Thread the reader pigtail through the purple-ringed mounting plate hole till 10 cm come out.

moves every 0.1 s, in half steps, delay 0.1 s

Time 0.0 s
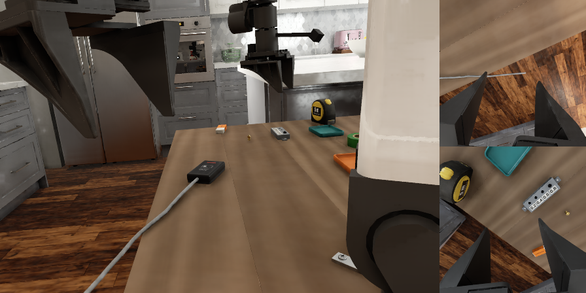C516 R538528464502600498446499416075 L480514313501600500446501416075

hold
R497498489501496503500 L498506503498506499500
R490496473500488507500 L495514509497514498497
R486494454500478512500 L492524516497524498500
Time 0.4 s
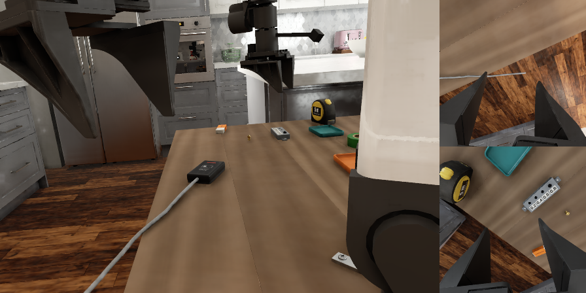C516 R537528463502600498446499416075 L480514313501600500446500416075

R481490439500470516500 L490530524498534499500
R479492431500466519500 L488532528499540502500
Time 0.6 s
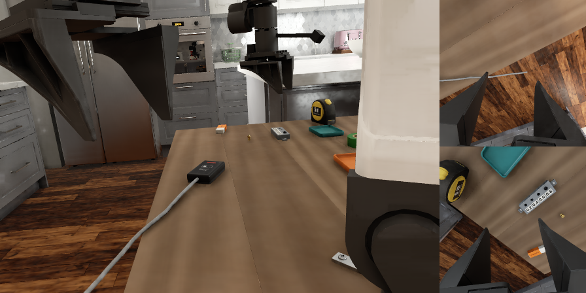C516 R536528460500600498451498413075 L479516315501600499440500420072

R480496429500464519500 L484530530499542502497
R482498429500462519500 L486530531499542502500
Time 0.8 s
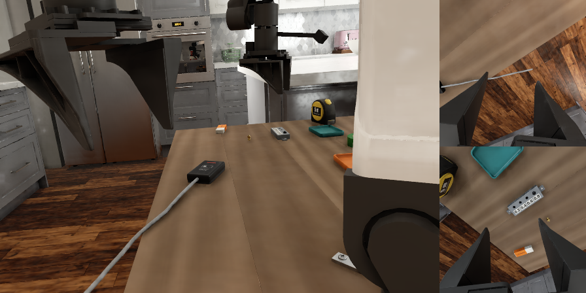C516 R534528454495600497461496408075 L478518317500600500431500427072

R485498428499462518500 L485532533499542502500
R491500427499464518500 L486532531499542502500
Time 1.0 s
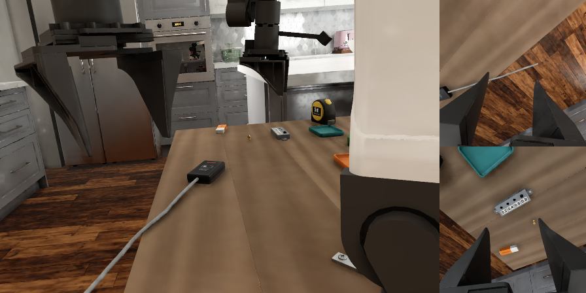C516 R532528447490599497472494404075 L476521320499600500422499437069

R493502426499464518500 L486530531498542503496
R497502424499462518500 L487530529498542503500
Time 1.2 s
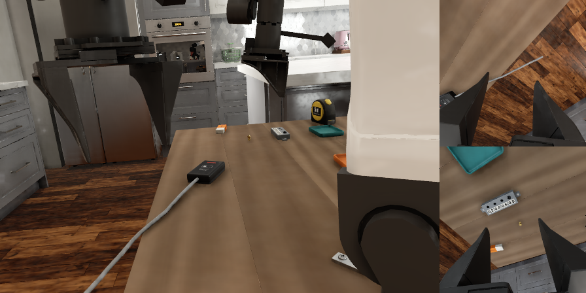C516 R531528441486599495483492402075 L475523324498600501415499448069

R500500423499462518500 L486530531499542502500
R503502422499462518500 L485532528499542502500
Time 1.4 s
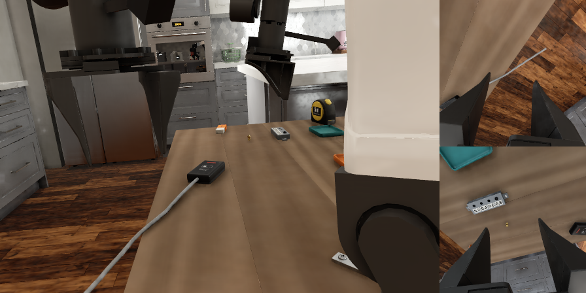C516 R531529434481598492495491400075 L474525327496600502409497459065

R506504424497462517500 L485536528499542502497
R509504426497462517500 L488538528501544503500
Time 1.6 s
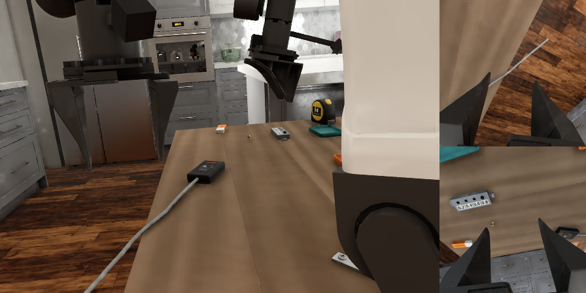C516 R531529427477597490507491401075 L472528330496600503404497471065

R513504428496462519500 L487540529502544501500
R516504430496460519500 L490538529502544501500
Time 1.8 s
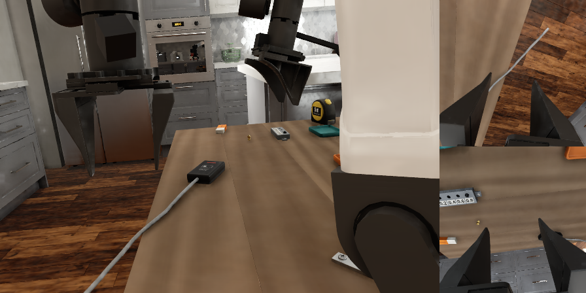C516 R531530420474596486519491402075 L471530332495600504401496484062

R520506432496462519500 L491538527500542500500
R522506432494462517500 L494538525500542500500
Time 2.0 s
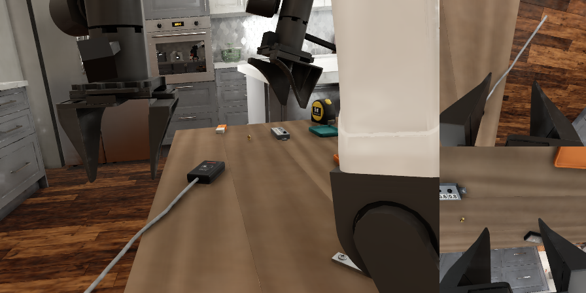C516 R533530414471594482532491406075 L469533335495600505400495498062

R525508431494462517500 L494540522500542500497
R528508435495462516500 L495542520501540503497
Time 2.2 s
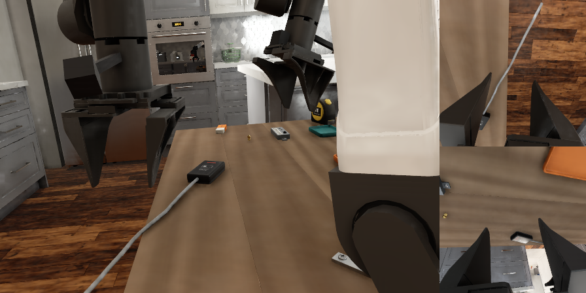C516 R534531408469592477543492410075 L469536337494600506401494511062

R529510440495466516500 L497540521501538503500
R526510450494472513500 L499536518500532500500
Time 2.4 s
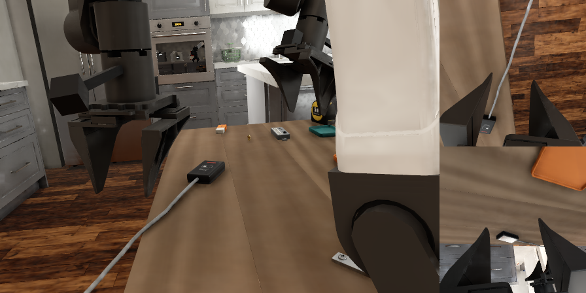C516 R537532402467590472553493416075 L468539339494600507403492523059

R521508461496478511500 L499528513498524499500
R516506474498484508500 L500522507498516499500
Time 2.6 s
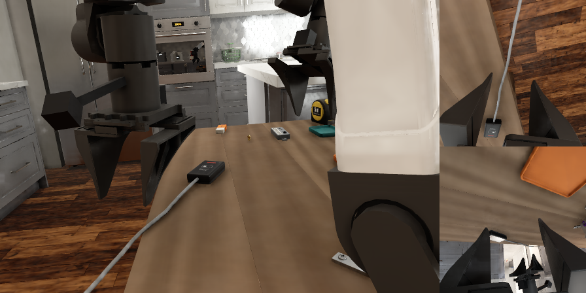C516 R539533397467588467561494421075 L467542341494599508406491534059

hold
hold
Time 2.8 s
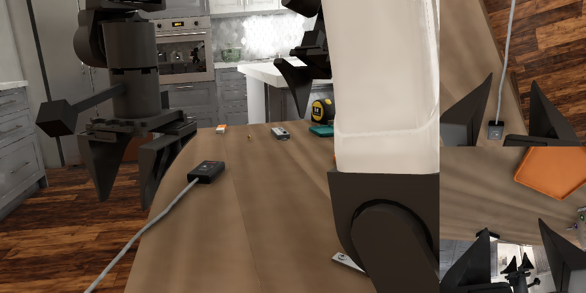C516 R541534394466587465565495424075 L467543341493599509408491538059

hold
L507506504502502501493
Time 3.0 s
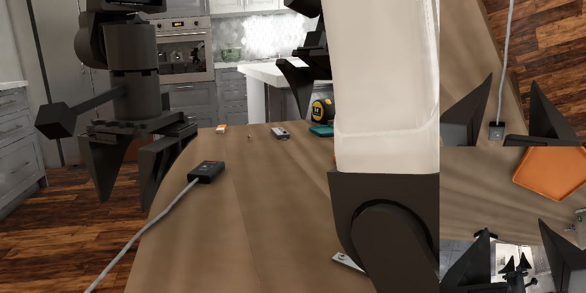C516 R541534394466587465566495425075 L466544341493599509408491539059

L512506507504500505478
L517514510504500505500
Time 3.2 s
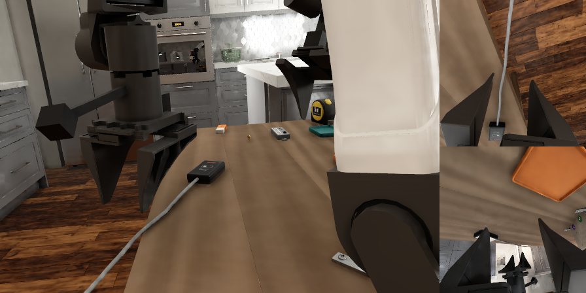C516 R541534394466587465566495425075 L467544342493599509409490539044

L521520515505500508485
L520524517505502508500
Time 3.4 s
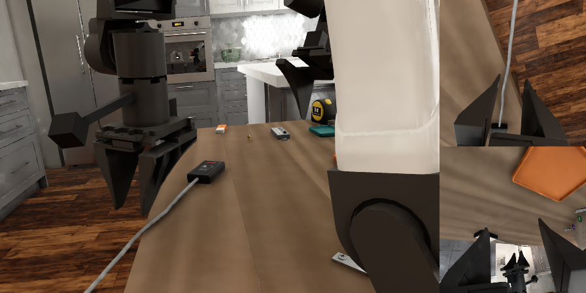C516 R541534394466587465566495425075 L469546343492599510409489539026

L518528516506502506500
L514534508502500504500
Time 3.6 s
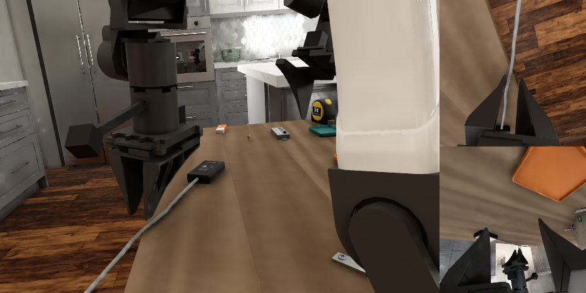C516 R541534394466587465566495425075 L471549344491599511409487540022

L511538502499500502500
L507534497
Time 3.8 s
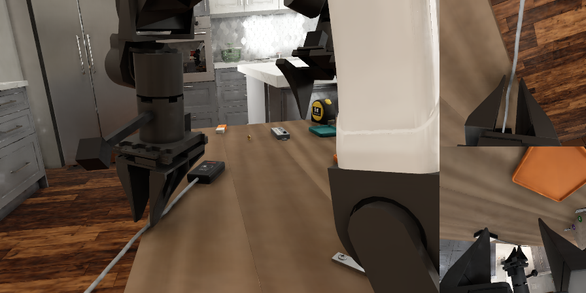C516 R541534394466587465566495425075 L472552345490599512409485539022

L505528496497500498500
L505524496
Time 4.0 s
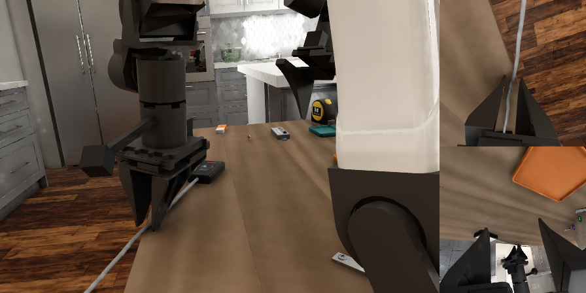C516 R541534394466587465566495425075 L472553345489599513409485540022

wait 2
L505524496497500498478
hold
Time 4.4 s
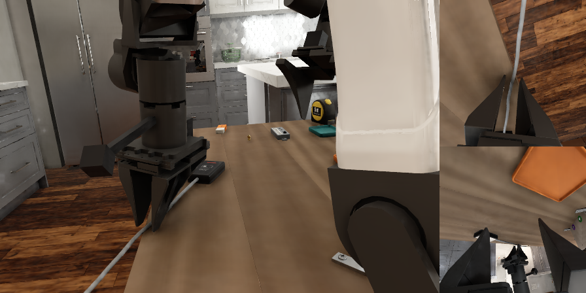C516 R541534394466587465566495425075 L472553345490599512409486540018

hold
hold
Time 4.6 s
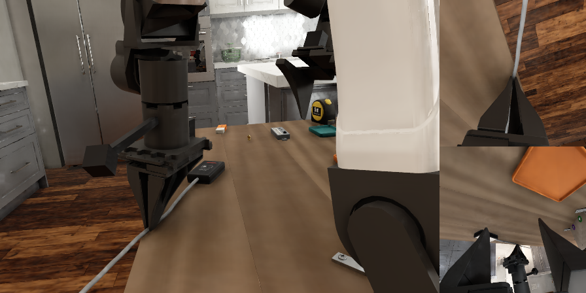C516 R541534394466587465566495425075 L473553345490599511409487540004

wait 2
L499494506501500503500
L500468512502498504500
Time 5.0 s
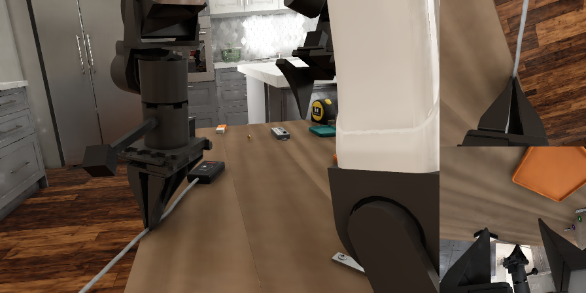C516 R541534394466587465566495425075 L473553345490599511409487540004

L511458516505488503500
L522456525507478504500
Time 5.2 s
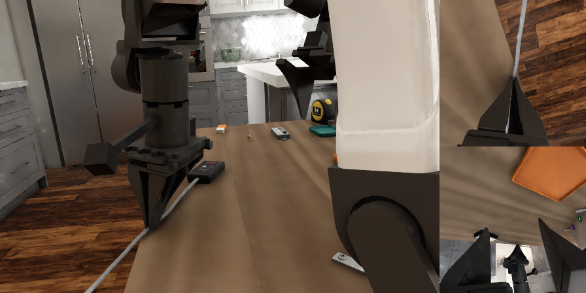C516 R541534394466587465566495425075 L473552345491599510409487540004

L533464531509470505500
L537474532508466502500
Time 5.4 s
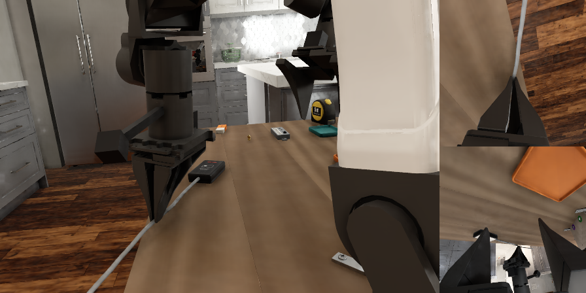C516 R541534394466587465566495425075 L476550345490599510407487534004

L540484527507464500500
L542488523504462500500
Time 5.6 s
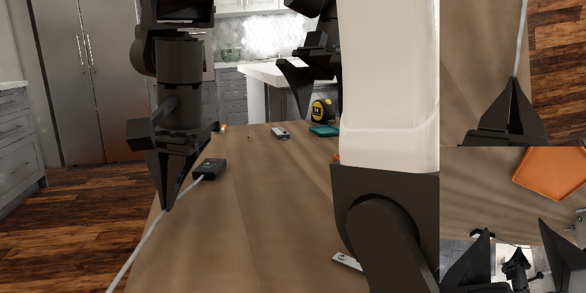C516 R541534394466587465566495425075 L480548348489599510404487523004

L545492522501462498500
L545498522499462497500
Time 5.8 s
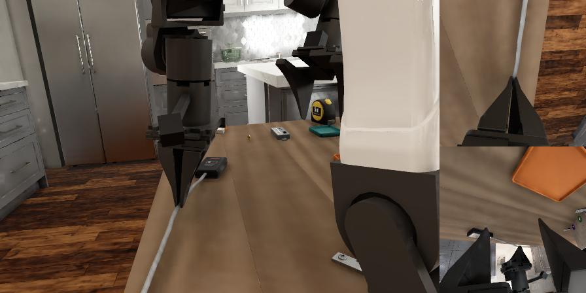C516 R541534394466587465566495425075 L484548349489599510401488511004

L544500524499462497500
L545500522501462498500
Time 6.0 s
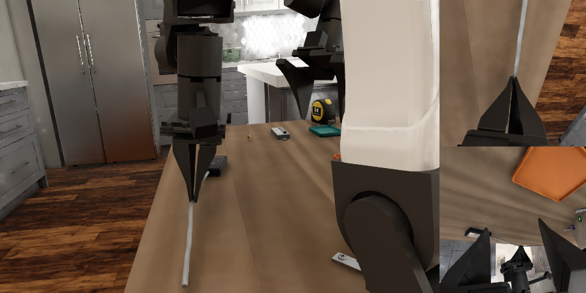C516 R541534394466587465566495425075 L488547351489599508401489499004

L545498522501462498500
L544500524501460498500
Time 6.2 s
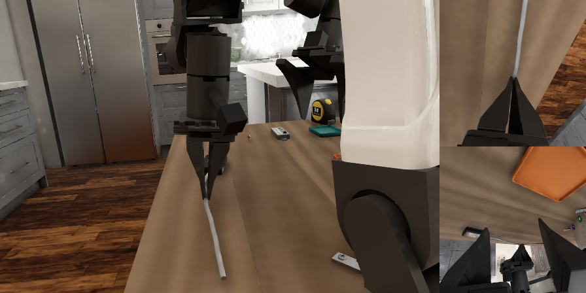C516 R541534394466587465566495425075 L493547353489599507401490486004

L544500524501460498500
L544500524500462500500
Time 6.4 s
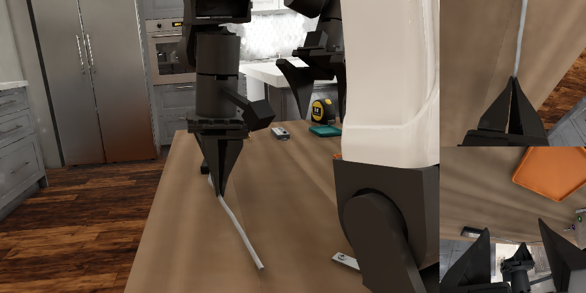C516 R541534394466587465566495425075 L497548354489599506404491474004

L544502524500462500500
L542504523503462499500
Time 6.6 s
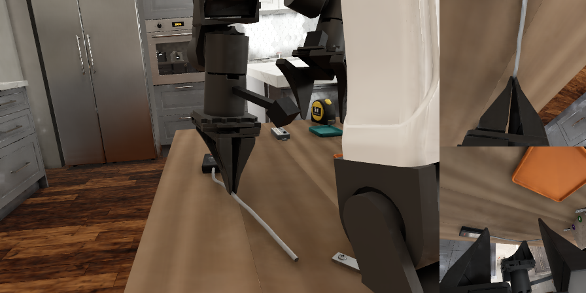C516 R541534394466587465566495425075 L501548356489599505408492462004

L535504519503466499500
L529506513500472500500
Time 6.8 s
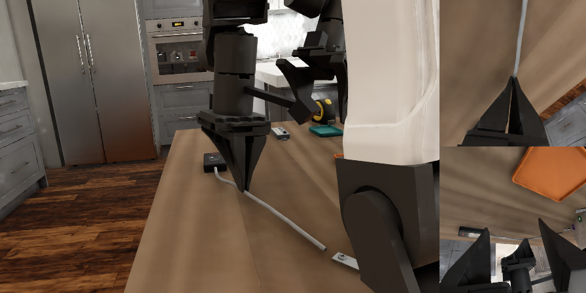C516 R541534394466587465566495425075 L506548358489599504413493451004

L523512505500482500500
L518516497
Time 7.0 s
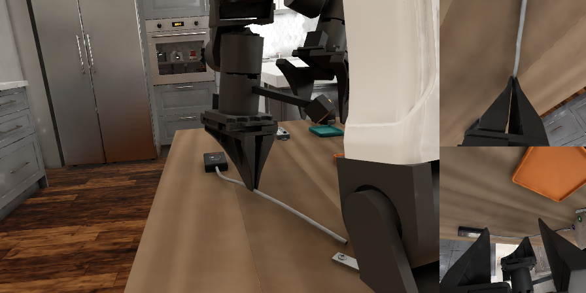C516 R541534394466587465566495425075 L509548359489599504418493443004

L511516493
L507510492
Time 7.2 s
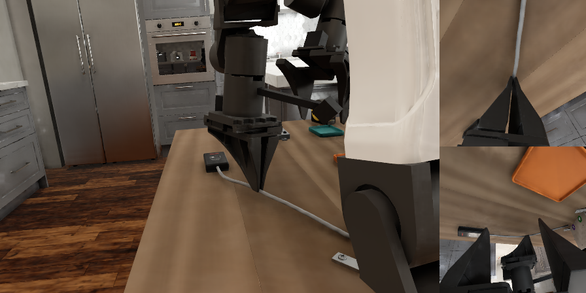C516 R541534394466587465566495425075 L510549359489599504420494440004

hold
hold
